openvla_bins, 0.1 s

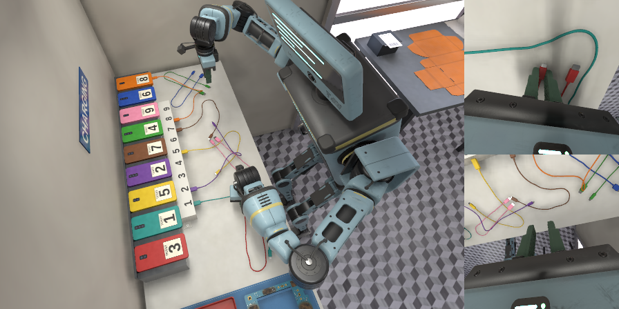R -97 -307 1087, 0 54 84, -28 -81 52, 23. L 48 190 1049, 0 54 84, 100 -1 1, 11. Base. Camera 1857, 0 -53 -85

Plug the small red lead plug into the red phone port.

128 128 128 128 128 128 54 126 124 116 128 123 120 0 128 128 128
